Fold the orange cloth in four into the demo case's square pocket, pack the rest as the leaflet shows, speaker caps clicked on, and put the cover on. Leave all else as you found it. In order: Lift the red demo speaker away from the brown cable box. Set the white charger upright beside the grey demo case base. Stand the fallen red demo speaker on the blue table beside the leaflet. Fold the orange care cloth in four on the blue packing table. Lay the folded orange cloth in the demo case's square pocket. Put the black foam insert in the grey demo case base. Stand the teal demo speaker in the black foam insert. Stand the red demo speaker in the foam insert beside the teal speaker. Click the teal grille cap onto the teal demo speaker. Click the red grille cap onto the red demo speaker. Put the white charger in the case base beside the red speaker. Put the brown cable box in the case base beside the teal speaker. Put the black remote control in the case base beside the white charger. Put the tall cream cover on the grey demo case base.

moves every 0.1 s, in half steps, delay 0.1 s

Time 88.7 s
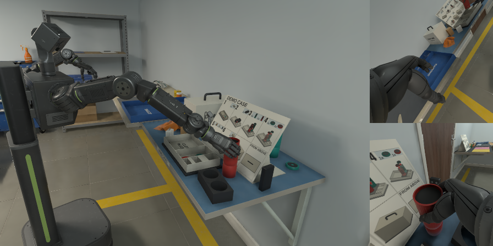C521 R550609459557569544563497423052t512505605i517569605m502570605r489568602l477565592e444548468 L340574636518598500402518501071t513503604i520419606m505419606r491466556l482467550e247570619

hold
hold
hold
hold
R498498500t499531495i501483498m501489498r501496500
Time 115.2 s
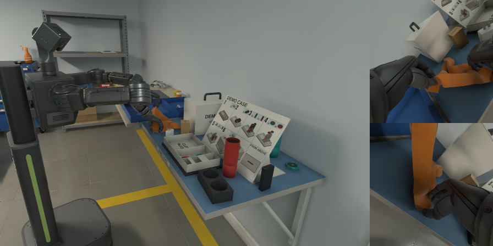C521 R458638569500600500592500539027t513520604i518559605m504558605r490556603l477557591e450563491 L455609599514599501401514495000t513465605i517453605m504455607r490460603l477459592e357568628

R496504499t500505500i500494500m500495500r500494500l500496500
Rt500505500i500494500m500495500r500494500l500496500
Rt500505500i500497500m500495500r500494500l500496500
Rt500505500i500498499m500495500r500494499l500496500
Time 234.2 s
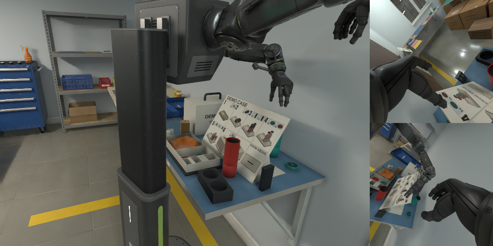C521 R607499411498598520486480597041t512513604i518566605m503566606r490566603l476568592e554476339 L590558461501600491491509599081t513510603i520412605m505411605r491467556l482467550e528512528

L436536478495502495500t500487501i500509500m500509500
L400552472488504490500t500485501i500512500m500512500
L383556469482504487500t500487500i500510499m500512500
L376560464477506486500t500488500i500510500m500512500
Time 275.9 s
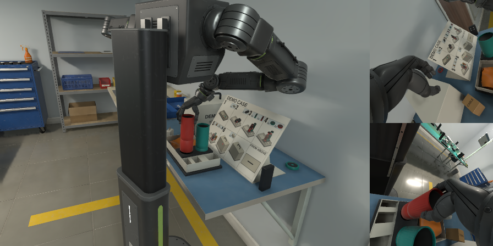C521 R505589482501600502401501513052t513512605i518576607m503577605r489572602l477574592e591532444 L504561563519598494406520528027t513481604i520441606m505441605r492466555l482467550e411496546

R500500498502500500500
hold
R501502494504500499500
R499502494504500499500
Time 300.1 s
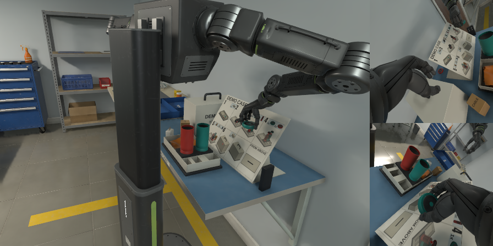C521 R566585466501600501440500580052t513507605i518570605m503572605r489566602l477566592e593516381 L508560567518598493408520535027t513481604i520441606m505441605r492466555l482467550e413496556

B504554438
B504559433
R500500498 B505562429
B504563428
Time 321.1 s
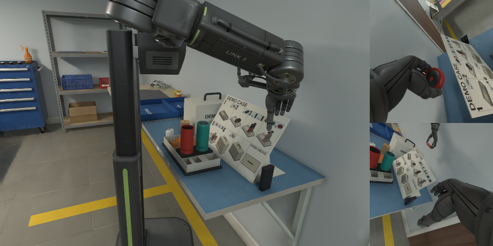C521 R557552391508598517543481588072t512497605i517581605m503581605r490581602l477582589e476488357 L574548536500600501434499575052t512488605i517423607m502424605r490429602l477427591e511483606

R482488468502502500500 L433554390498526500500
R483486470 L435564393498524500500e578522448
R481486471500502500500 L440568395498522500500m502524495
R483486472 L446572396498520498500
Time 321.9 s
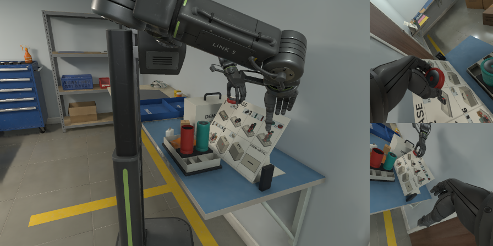C521 R552547380509598518545480587072t512497605i517581605m503581605r490581602l477582589e470487358 L555570499500600501457499590052t512488605i517423607m503424605r490429602l477427591e536496588

R489492486 L455554388498518498500
R490492488 L457532400500516498500
R492494491 L460512420500514498500
L474500452
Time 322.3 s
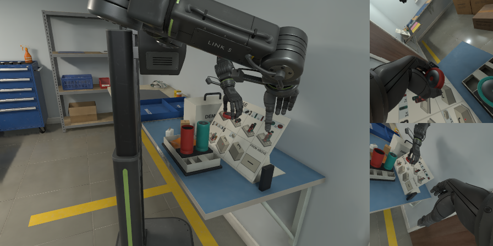C521 R550546377509598518546480587072t512497605i517581605m503581605r490581602l477582589e468486359 L547580477501600501468499595052t512488605i517423607m503424605r490429602l477427591e547510568

R496496501
L493498497
hold
hold
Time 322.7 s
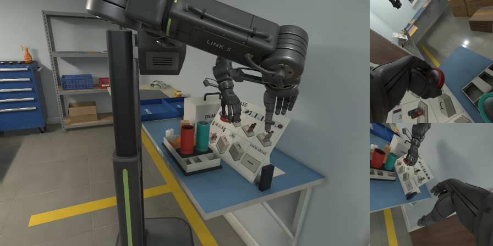C521 R550546376509598518546480587072t512497605i517581605m503581605r490581602l477582589e468486359 L544580473501600501470499595052t512488605i517423607m503424605r490429602l477427591e548511565

hold
hold
R496498503
R497498505
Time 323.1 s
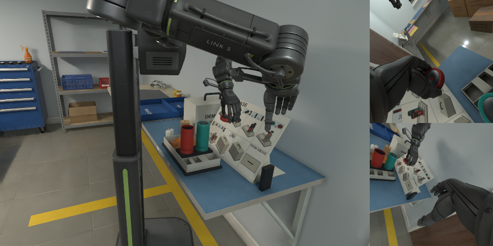C521 R550546376509598518546480587072t512497605i517581605m503581605r490581602l477582589e468486359 L544580473501600501470500595052t512488605i517423607m503424605r490429602l477427591e548511565

hold
hold
L498498502
hold
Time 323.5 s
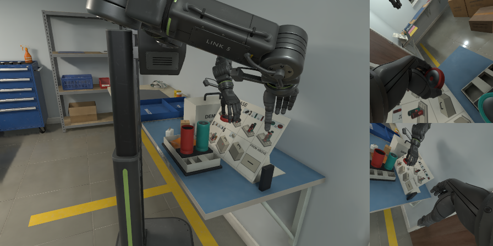C521 R550546376509598518546480587072t512497605i517581605m503581605r490581602l477582589e468486359 L544580473501600501470500595052t512488605i517423607m503424605r490429602l477427591e548511565

hold
B499503500
B496513500
B492527500
B487540500
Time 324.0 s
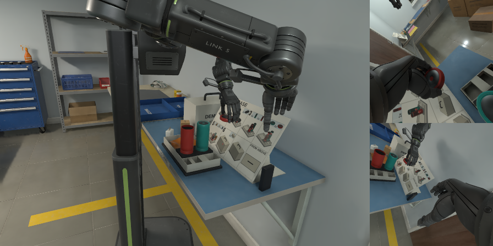C521 R549547379509598518546480587072t512497605i517581605m503581605r490581602l477582589e466486364 L543580476501600501470499595052t512488605i517423607m503424605r490429602l477427591e546511571

B484551500
B482558501
B481560501
B481558500
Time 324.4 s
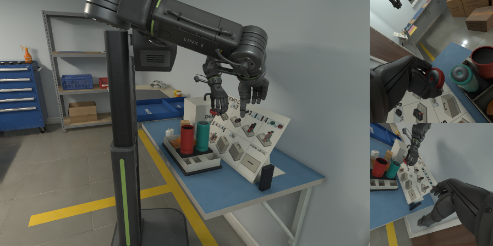C521 R539545405509598517546480587072t512497605i517581605m503581605r490581602l477582589e457486386 L533580501501600500470500595052t512488605i517423607m503424605r490429602l477427591e536511593

B483552500
B487543500
B490531500
B495518500
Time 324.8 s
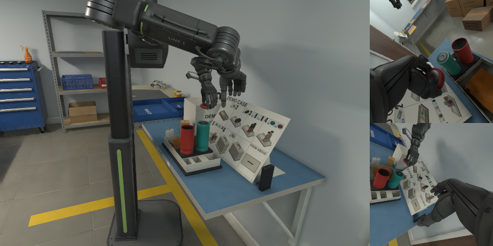C521 R531545422509598517546480587072t512497605i517581605m503581605r490581602l477582589e450487404 L525580519501600500470500595052t512488605i517423607m503424605r490429602l477427591e529511610

hold
hold
hold
hold
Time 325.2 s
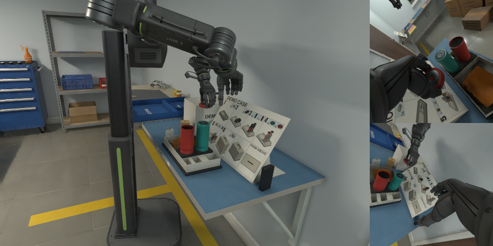C521 R532546422509598518546480587072t512497605i517581605m503581605r490581602l477582589e450486405 L526580519501600501470499595052t512488605i517423607m503424605r490429602l477427591e529511612

hold
hold
hold
hold
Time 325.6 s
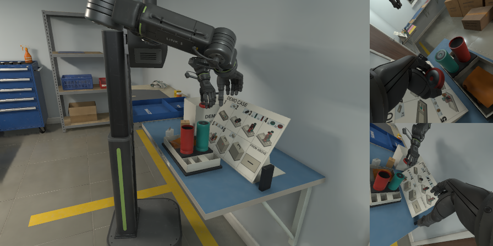C521 R531546423509598518546480587072t512497605i517581605m503581605r490581602l477582589e449486405 L525580520501600501470500595052t512488605i517423607m503424605r490429602l477427591e528511612

hold
hold
hold
hold
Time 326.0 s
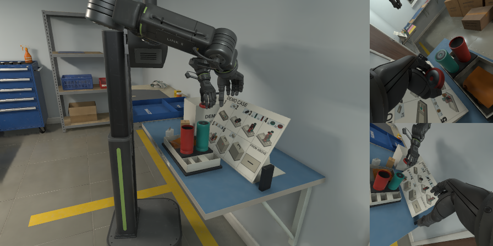C521 R531546423509598518546480587072t512497605i517581605m503581605r490581602l477582589e449486405 L525580519501600501470499595052t512488605i517423607m503424605r490429602l477427591e529511612

L480494477498508500500
L461492448496514501500
L443492416492524503500
L433498402492528503500
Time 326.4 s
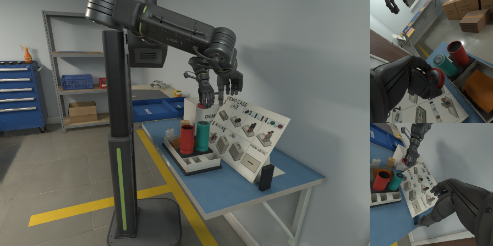C521 R531546423509598518546480587072t512497605i517581605m503581605r490581602l477582589e449486405 L521579512500600499477501597052t512488605i517423607m503424605r490429602l477427591e531512605

L427504395494532503500t503462487i498519500m502523495e516512388
L425510395498534500500
L432526398501536496500e499520374
L440544407505536493500e483550387
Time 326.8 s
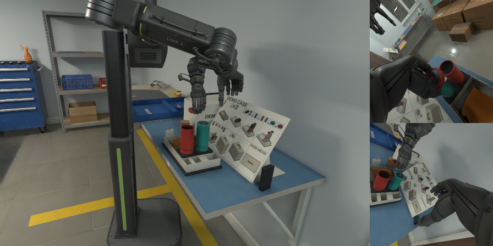C521 R531546423509598518546480587072t512497605i517581605m503581605r490581602l477582589e449486405 L510580495499600497494503600052t513488605i517423607m504424605r490429602l477427591e533514591

L458558432505528493500e473570423
L475560462503520495500e471572460
L490542488
L496522501
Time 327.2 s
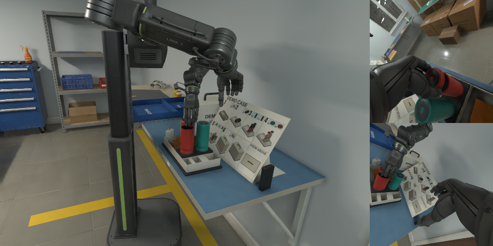C521 R531546423509598518546480587072t512497605i517581605m503581605r490581602l477582589e449486405 L504591484502600501511499599052t513488605i517423607m504424605r490429602l477427591e529525575

hold
hold
hold
hold
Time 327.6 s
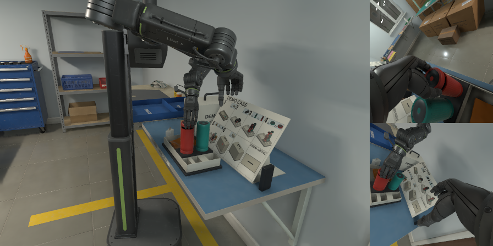C521 R531546423509598518546480587072t512497605i517581605m503581605r490581602l477582589e449486405 L504591484502600500511500599052t513488605i517423607m504424605r490429602l477427591e529526575

L496498503498500498500e496510503
L496498503497500496500e493518507
L496500503495500497500e490526512
Le490524510
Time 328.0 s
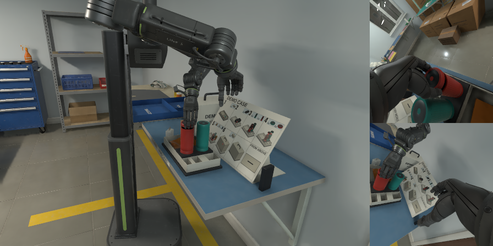C521 R531546423509598518546480587072t512497605i517581605m503581605r490581602l477582589e449486405 L504591484503600499511501599052t513488605i517423607m504424605r490429602l477427591e528529576

L498502502498500498500
L498506502e489524506
L498508502e487526506
L498510502e485530507
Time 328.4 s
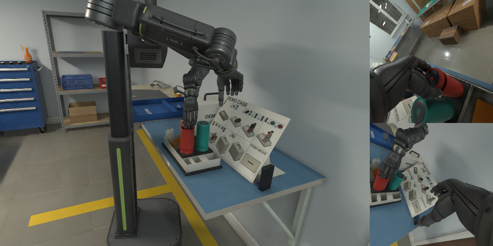C521 R531546423509598518546480587072t512497605i517581605m503581605r490581602l477582589e449487405 L504592484504600498511501599052t513488605i517423607m504424605r490429602l477427591e526533578

L496508503e487524504
L496508503e487524504
L496508503e487522504
L498508502e485524505
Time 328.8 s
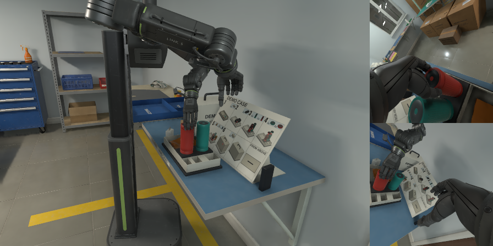C521 R531546423509598518546480587072t512497605i517581605m503581605r490581602l477582589e449486405 L504594484504600498511501599052t513488605i517423607m504424605r490429602l477427591e524536579

L498510502e485522505
L498512502e484524503
L498516502e484524503
L498518502e484524503
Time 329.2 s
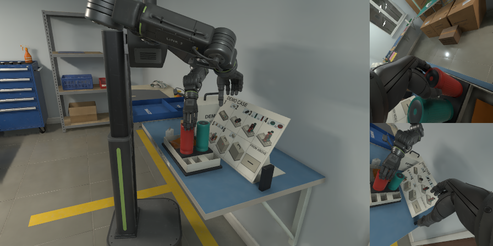C521 R531546423509598518546480587072t512497605i517581605m503581605r490581602l477582589e449486405 L504594484504600498511502599052t513488605i517423607m504424605r490429602l477427591e521540580

Le486518502
Lt504460486i500519500m500519497
hold
hold
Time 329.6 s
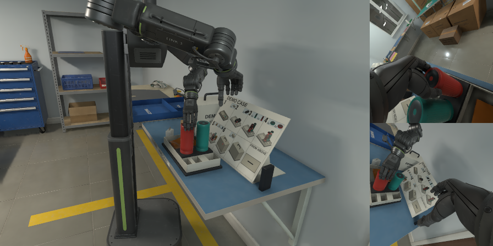C521 R531546423509598518546480587072t512497605i517581605m503581605r490581602l477582589e450486405 L504594484504600497511502599052t513488605i517423607m503424605r490429602l477427591e520542580

hold
L501518504
L501520506504500499500e488518502
L501524506e482524503
L501524506e480526503
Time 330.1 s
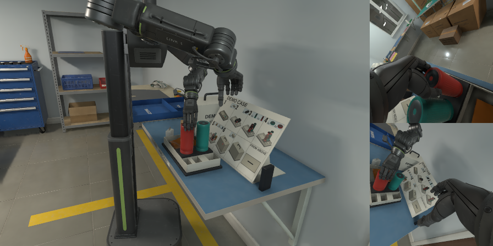C521 R531546423509598518546480587072t512497605i517581605m503581605r490581602l477582589e450486405 L504595484504600498511502599052t513488604i517423607m502424605r490429602l477427591e519544581

L501528504t504461486r500506499
hold
L501528506
Lr500501500
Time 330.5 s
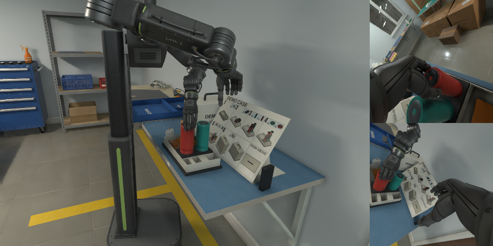C521 R531546423509598518546480587072t512497605i517581605m503581605r490581602l477582589e450486405 L504595484505600497512502599052t513488604i517423607m502424605r489430602l477427591e517545581

hold
L499520506r501499501
hold
L498500502500500500500r501502500
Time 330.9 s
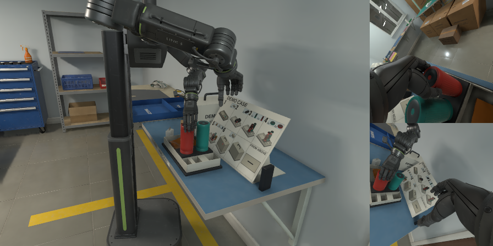C521 R531546423509598518546480587072t512497605i517581605m503581605r490581602l477582589e449486405 L504596484505600498511502599052t513487604i518422606m502424605r489430602l477427591e517545581

Lr500505499
hold
Lr500501500
L498502502r500498500
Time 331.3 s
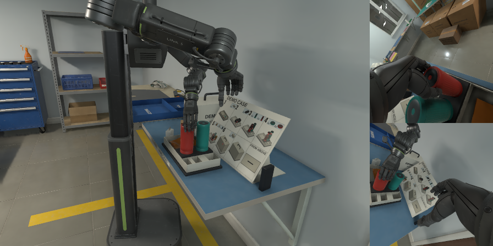C521 R531546423509598518546480587072t512497605i517581605m503581605r490581602l477582589e449486405 L504596484504600497511502599051t514487604i518422607m502424605r489431602l477427591e517546581

L496498503
Lr501502500
Lr501505500
hold
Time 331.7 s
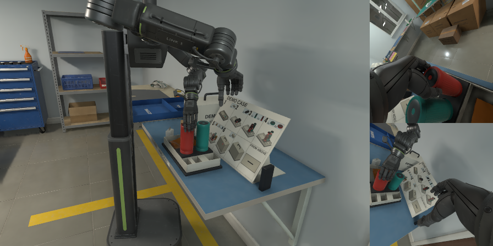C521 R531546423509598518546480587072t512497605i517581605m503581605r490581602l477582589e449486405 L504596484505600498511502599051t514487604i518422607m502424605r489429602l477427591e517545581

Lt502470491i499515500m502514498r500501500
Lt500489499i500505501m501505500r500499500
Lt499500500i500499500m500499500
Lt500501500i500499500m500499500r500498500l500498500
Lt500501500i500498500m500498500r500497500l500499500
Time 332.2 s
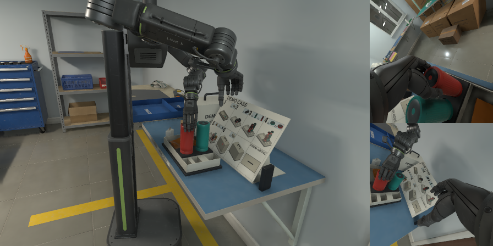C521 R531546423509598518546480587072t512497605i517581605m503581605r490581602l477582589e449486405 L504596484505600498511502599055t514490605i519421606m502423605r490430602l477427591e517545581

Lt500501500i500498500m500498500r500497500l500497500
Lt500505499i500495499m500494500r500494500l501497499
Lt500513499i499493498m501492500r500491500l500494498
Lt499512500m501495500l500495498
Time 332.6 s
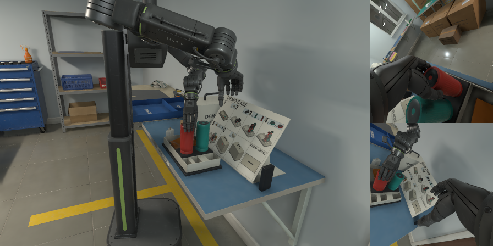C521 R531546423509598518546480587072t512497605i517581605m503581605r490581602l477582589e449486405 L504596484504600498511502599063t514493604i519417606m502419605r490424602l478423591e517545581

Lt499507500i499496499m501500500l499495498
Lm501503500
Lm501503500
Li500501500
Li500502501m500501500
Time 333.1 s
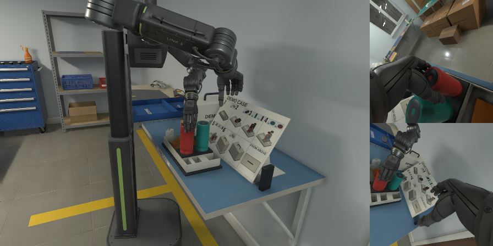C521 R531546423509598518546480587072t512497605i517581605m503581605r490581602l477582589e449486405 L504596484504600498511502599075t513503604i518412605m504418605r490418602l477418589e517545581

Li500503501
L498492502502500500500i500504501
L499484504i500504500
L499474504502498500500i500504500
L499468504
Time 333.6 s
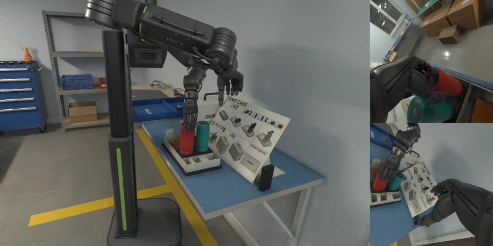C521 R531546423509598518546480587072t512497605i517581605m503581605r490581602l477582589e449486405 L504594484505600499511501599072t513503604i517418605m503419605r490418602l477418589e518544581

L498474502
hold
hold
hold
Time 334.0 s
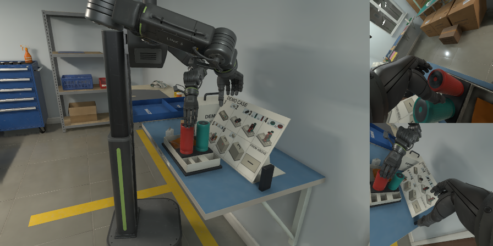C521 R531546423509598518546480587072t512497605i517581605m503581605r490581602l477582589e449486405 L504590484505600499511501599072t513503604i517419605m503419605r490418602l477418589e519543581

R487508533500492500500t500502500i500497500m500497500r500497500l500499500 L505484528500498502500
R479516566500484500500t500508500i500495500m500495500r500495500l500495502 L514470557500496502500
R471524602500472500500t500510500i500495500m500495500r500495500l500493503 L523460587501490504500
R470526621500464500500t500503500i500495500m500495500r500495500l500494502 L530458604501486506500
R471530629502458500500t500503500i500495500m500495500r500495500 L535462612502482510500
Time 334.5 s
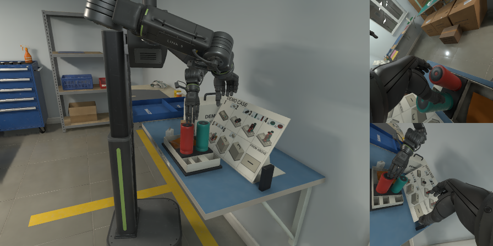C521 R528548431508598518539480590061t512504605i517577605m503577605r490577602l477578591e449486405 L506587491504600499508501600072t513503604i517419605m503419605r490418602l477418589e520542589

R473534626504456499500t500503500i500498500m500499500 L540466615504480513500
R472538622504454499500t501518499i500492500m500496500 L542476615507478517500
R471544618504454499500t500501500i500499500m500498500 L542482617507476517500
R469548617504454499500t501510499i500494500m500495500 L542488619505474517500
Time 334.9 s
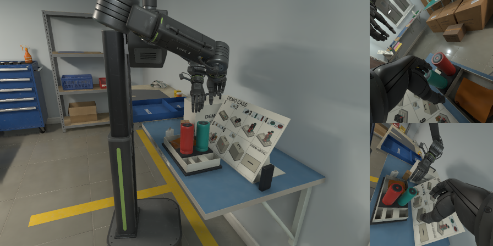C521 R523554453503598521514479597050t512510605i517571605m503573605r490572602l477574592e456488404 L512581511496600500497499600072t513503604i517419605m503419605r490418602l477418589e519537609

R467552617504454499500t500492500i500503500m500500499 L541492621503472516500e459458615
R463556618502456500500m500501500 L539494623498470514500
R461558618500456500500 L535496624498470511500
R459560615500456498500 L531494625495472505500
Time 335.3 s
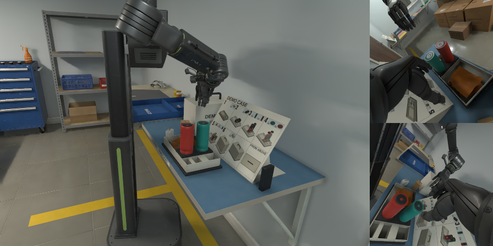C521 R518564473497597522487477597048t513510605i517570605m503571605r490572602l477574592e471495403 L519579532487599500480497598072t513503604i517419605m503419605r490418602l477418589e512530628

R456562613500458498500 L527490623494474499500
R456566609498458498500 L523486624493474495500
R454566609496460499500 L519482623495476493500
R451568608495460497500e615584566 L517478623494478489500
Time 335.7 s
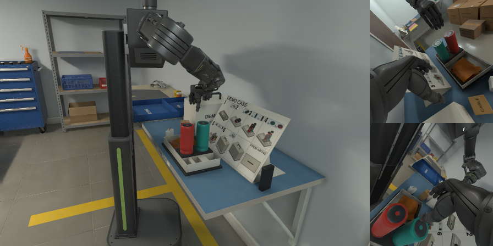C521 R509576495491598519460478589052t513507605i517572605m503572605r490572602l477574592e495511409 L524577555487599493463502593072t513503604i518419605m503419605r490418602l477418589e492520650

R449566606495462495500e611582583 L517476623494480487500
R447568604495460495500 L514472621493480485500
R444566603493460493500 L514470621493482485500
R442568603492460491500 L514466619495484485500
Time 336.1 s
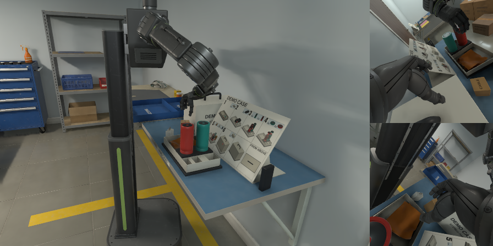C521 R500589513489598514439482577052t513507605i517572605m503572605r490572602l477574592e513526425 L527573577496599488452509587072t513503604i518419605m503419605r490418602l477418589e472509659

R440566601492460489500 L514466619496486487500
R438566600492460489500 L514466617496486487500
R437564594490460488500 L516464617496486489500
R441562585492460487500 L515466615498488490500
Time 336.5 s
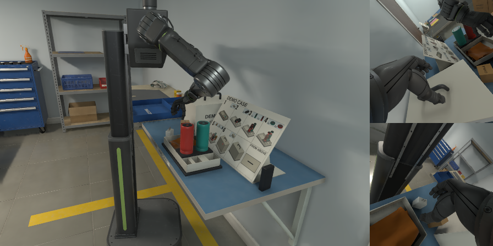C521 R491599528491599507423489563053t513507605i517572605m503572605r490572602l477574592e522537443 L530568595504599485446515583072t513503604i518419605m503419605r490418602l477418589e460501661

R446560574494460487500 L517466611499490492500
R460556551496464489500e508532606 L514472595499492494500
R475550531496472490500 L513480575497494496500
R488534512499482494500 L507488543
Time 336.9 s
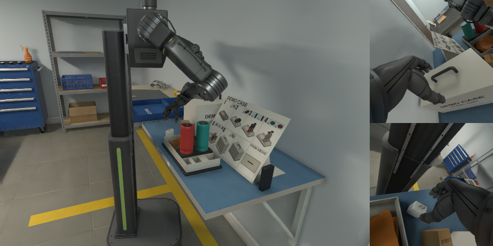C521 R481611542498600500409498541053t513507605i517572605m503572605r490572602l477574592e525547469 L533562617511598484441519579072t513503604i518419605m503419605r490418602l477418589e450495661

L503494518500498498500
hold
hold
hold
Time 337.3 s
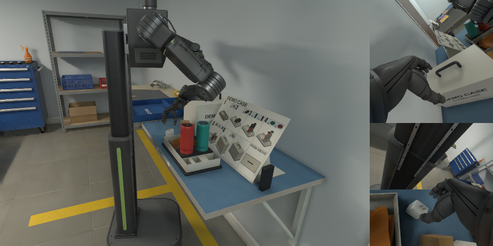C521 R481615543500600500407500536053t513507605i517572605m503572605r490572602l477574592e524547471 L534561621512598484440520578072t513503604i518419605m503419605r490418602l477418589e450494661

hold
hold
R499500496 L499498496
L499498494
hold
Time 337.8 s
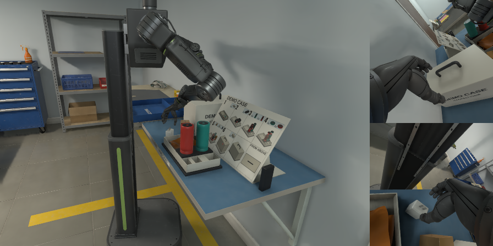C521 R481615543500600500407500536053t513507605i517572605m503572605r490572602l477574592e524547471 L534561621512598484440520578072t513503604i518419605m503419605r490418602l477418589e450494661

hold
hold
hold
R497518496
R497536496
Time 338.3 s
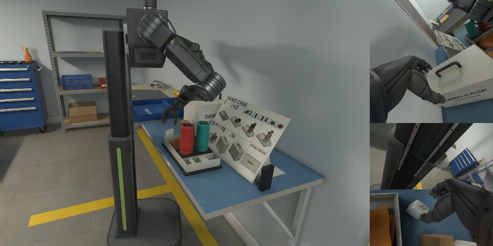C521 R481615543500600500407500536053t513507605i517572605m503572605r490572602l477574592e524547471 L534561620512598484440520578072t513503604i517419605m503419605r490418602l477418589e450494661

R497550496
R498554498
R498552498500500500500
R498546498
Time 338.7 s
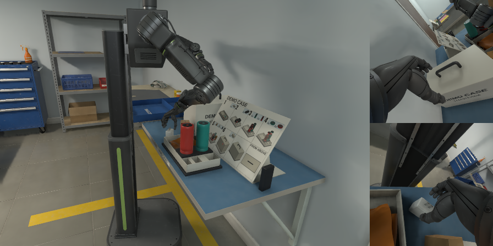C521 R481623543500600500407500536053t513507605i517572605m503572605r490572602l477574592e521551472 L534561620512598484440520578072t513503604i518419605m503419605r490418602l477418589e450494661

R498530498
hold
hold
hold
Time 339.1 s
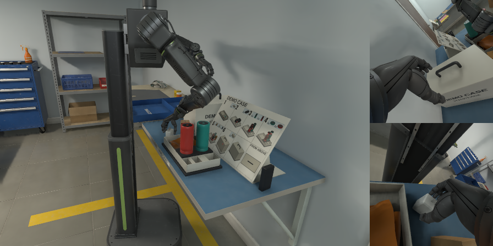C521 R481628543500600500407500536053t513507605i517572605m503572605r490572602l477574592e520553473 L534561620512598484440520578072t513503604i518419605m503419605r490418602l477418589e450494661

Rt500502500i500497500m500497500r500497500l500497500
Rt500504500i500495500m500495500r500495500l500495500
Rt500504500i500495500m500495500r500495500l500495500
Rt500504500i500495500m500495500r500495500l500495500
Rt500504500i500495500m500495500r500495500l500495500
